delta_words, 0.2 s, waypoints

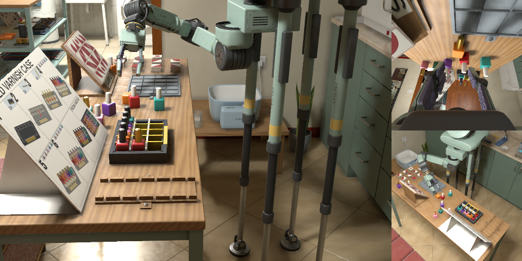R -222 459 1561, -5 69 -72, 100 9 2, 50. Base. Camera 562, 0 40 92, 100 -1 0

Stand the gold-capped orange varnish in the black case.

R down 21 tipnear 2 cw 3 tipright 3
